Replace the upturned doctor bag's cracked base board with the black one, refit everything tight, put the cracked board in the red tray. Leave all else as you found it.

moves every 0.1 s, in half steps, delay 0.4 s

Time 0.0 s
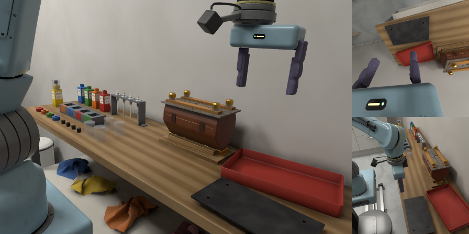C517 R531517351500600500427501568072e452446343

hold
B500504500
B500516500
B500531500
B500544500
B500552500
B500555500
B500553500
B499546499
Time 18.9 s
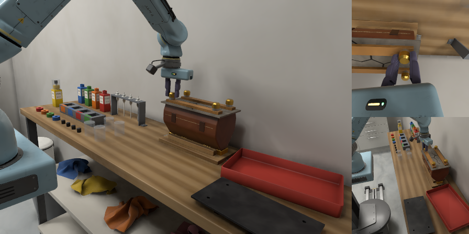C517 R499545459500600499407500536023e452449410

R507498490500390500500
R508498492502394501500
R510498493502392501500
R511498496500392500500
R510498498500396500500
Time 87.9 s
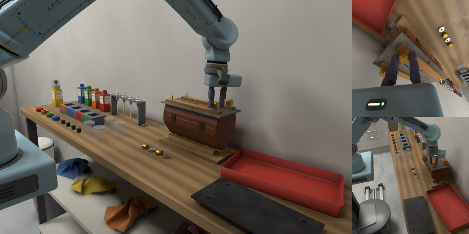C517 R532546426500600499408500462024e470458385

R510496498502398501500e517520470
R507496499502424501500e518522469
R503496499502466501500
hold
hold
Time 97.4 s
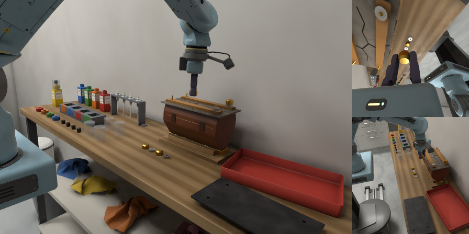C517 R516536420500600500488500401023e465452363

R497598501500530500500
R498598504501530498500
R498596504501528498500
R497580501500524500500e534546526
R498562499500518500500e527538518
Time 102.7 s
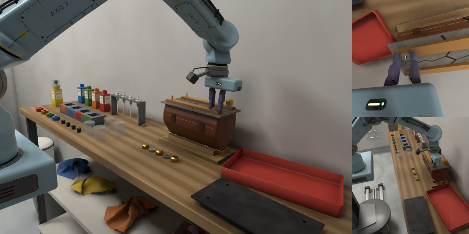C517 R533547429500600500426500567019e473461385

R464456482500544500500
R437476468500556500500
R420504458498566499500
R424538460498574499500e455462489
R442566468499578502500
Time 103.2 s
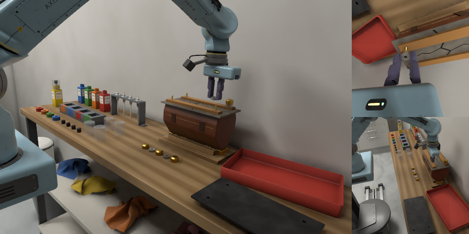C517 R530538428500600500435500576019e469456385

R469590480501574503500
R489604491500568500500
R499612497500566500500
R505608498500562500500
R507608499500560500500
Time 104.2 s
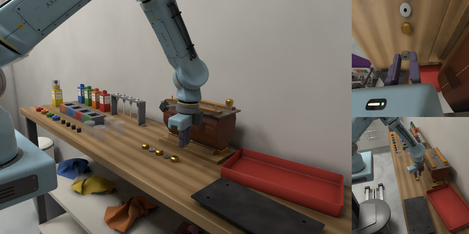C517 R513576417500600500552500585019e468457392

R500514500
R499504502
hold
hold
R499502502500500500514
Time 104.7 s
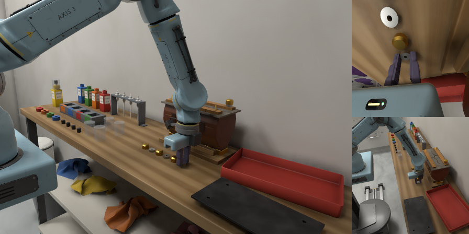C517 R513588417500600500567500574019e474467398

hold
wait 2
R500492500
R503476503
R505456504
R503428503500502500500e469454480
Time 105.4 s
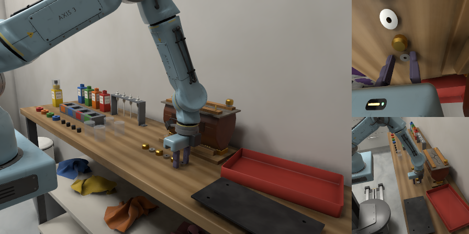C517 R513588417500600500567500574034e474467398

R500404500500504500500
R499392497500506500500
R500392500500506500500
R502390501500506500500
R505392502500506500500
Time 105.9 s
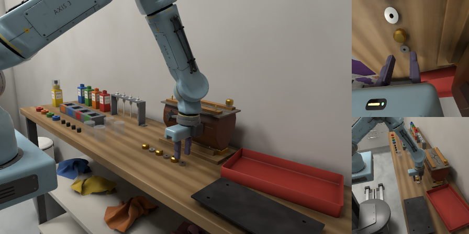C517 R514581418500600500568500574034e470461396

R522400514500506500500
R542414529499508502500
R564442548499508502500e525524518
R581470559500506500500
R590492563500506500500
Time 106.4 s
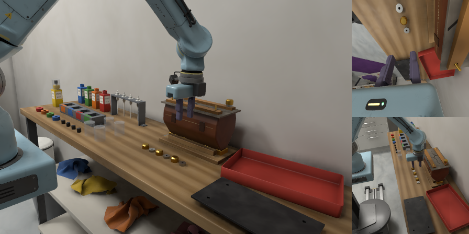C517 R514549418501600500572500569034e456446392

R589500565500506500500
R581506559500506500500
R572506551501506498500
R561518544501504498500
R547536532501504498500
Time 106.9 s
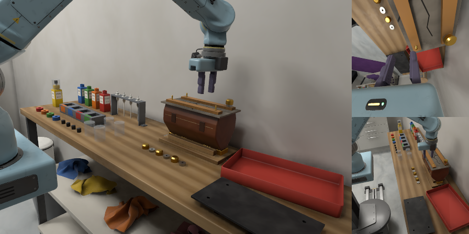C517 R532534430500600499576500565034e463454398

R529548519500504500500
R508548506
R498534499
R497514497
hold
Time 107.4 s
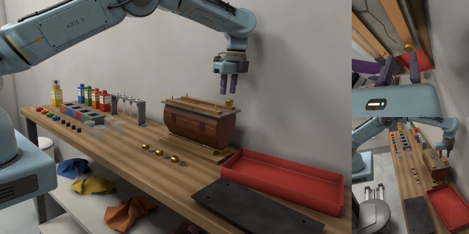C517 R549537442500600499579500561034e476476409

R500500500
R500500500501500498466
hold
R500500500
hold
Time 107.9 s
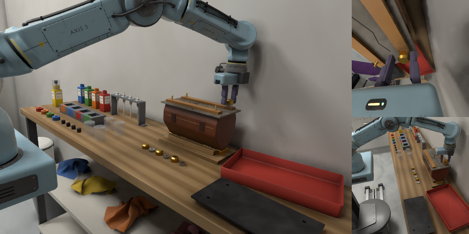C517 R551546443500600499580500560034e478479410

hold
hold
hold
R500500500500498500500
R500500500500492500500
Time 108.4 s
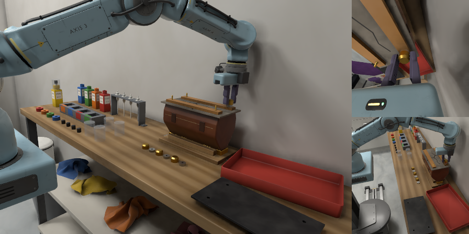C517 R551546443501600500580500560024e478479409

R497500503500464500500
R492500503500422500500
R489500504500396500500
R488500503500388500500
R487500501500388500500e505492474
R486500496500386500500
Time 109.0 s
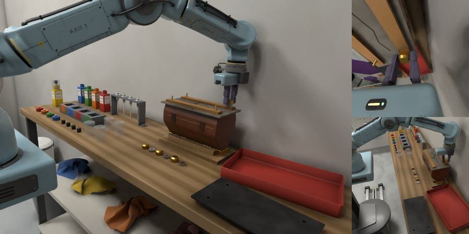C517 R550546444501600500573500569023e478478409

R487500494500390500500
R488500493500390500500
R491500492500392500500
R491500490500392500500
R494500489500392500500
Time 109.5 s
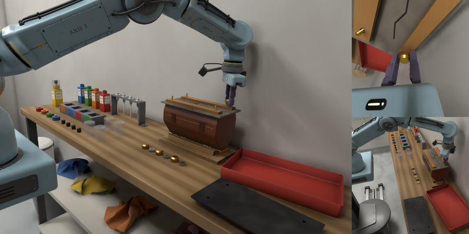C517 R548546445500600500490500600023e479476404

R497500488500394500500
R499500487500396500500
R501500487500398500500e510506472
R503500488500398500500
R505500489502400501500
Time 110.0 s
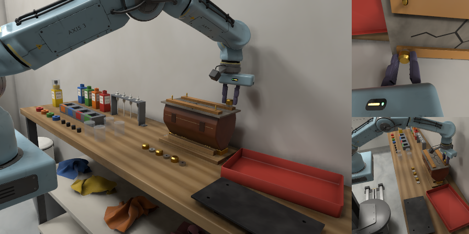C517 R545546442500600500406500535023e479475398

R507500490502402501500e512514477
R508500492500402500500e511516479
R510500493501402498500e514520478
R509500495500404500500e522534470
R508498497502426501500e521534472
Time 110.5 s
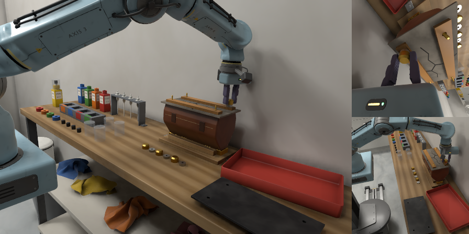C517 R546546440500600499413500450023e482476392

R503498497502464501500
hold
hold
R499498497500504500510
R497498497500514500509
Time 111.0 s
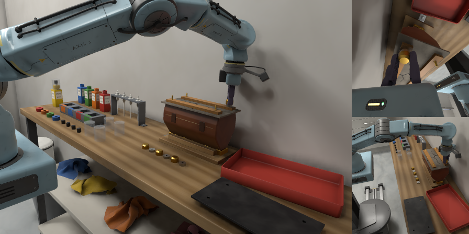C517 R548546439500600500491500400023e486483386

R491500496500550500500e486476507
R487502501500584500500e473456527
R487500505500598500500e466452544
R490498507500598500500e472464540
R492498508500600500500
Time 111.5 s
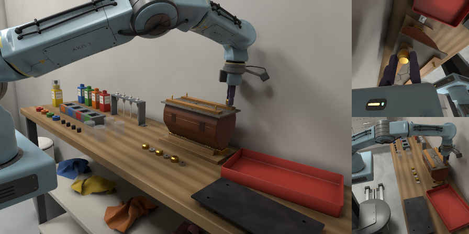C517 R548545438500600500491500400032e487483386

R493500510500600500500
R494502513500600500500
R495502515500604500500
R499500513500604500500
R503498512499606502500
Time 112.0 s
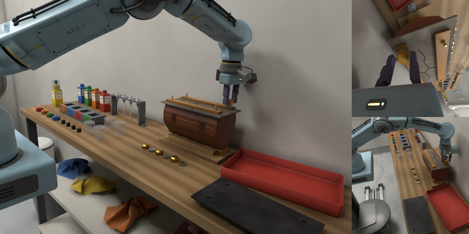C517 R545545439500600500418500443033e480474394

R505500513499606502500
R508500512499606502500
R511500509500610500500
R514502508498610499500
R513502506499612502500e502518520
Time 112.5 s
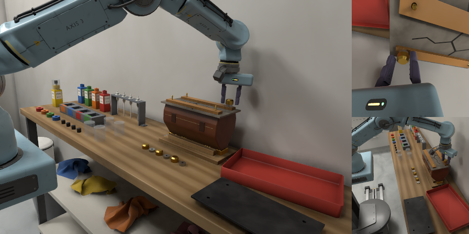C517 R545545443500600500407500537033e477473401

R514500504499610502500e504518515
R516500498499612502500e502518516
R512500497500612500500
R510502491500612500500
R507498490500596500500
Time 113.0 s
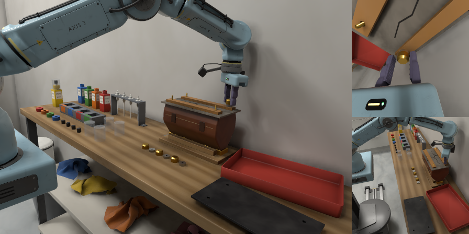C517 R547546445500600500484500599033e477476408

R503500493499556502500
hold
hold
R501500498
hold
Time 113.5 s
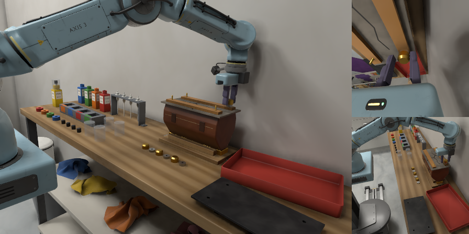C517 R550546444500600500570500572033e476479412

hold
R502500496
hold
hold
hold
R498500499500496500467
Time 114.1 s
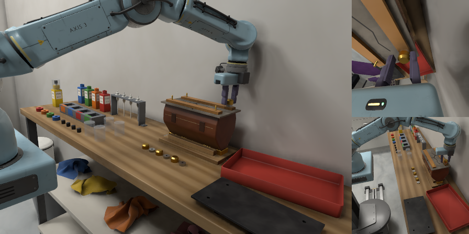C517 R551546443500600500580500560033e477479413

R497500501500486500500
R495500502500448500500
R489500504501410498500
R488500503501392498500
R486500503500388500500
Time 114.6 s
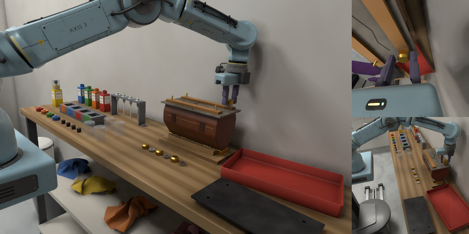C517 R551546443500600500579500561030e477479412

R486500498500388500500
R485500495500388500500
R484500491500388500500
R485500489500388500500
R489500486498390499500
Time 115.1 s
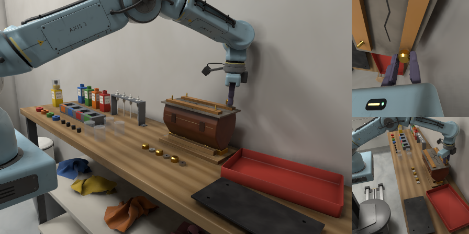C517 R549546444501600500513500599023e477477409

R489500484498390499500e508494466
R493500482498392499500
R495500481499392502500
R499500482499396502500
R502500481500396500500
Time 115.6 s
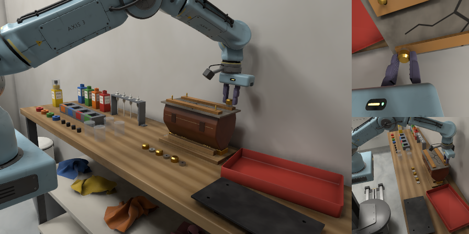C517 R546546444501600501421500561023e477474404

R505498483500398500500
R507498484498398499500
R509498484499400497500
R512498488501400498500e517518470
R513498490500398500500e529536458
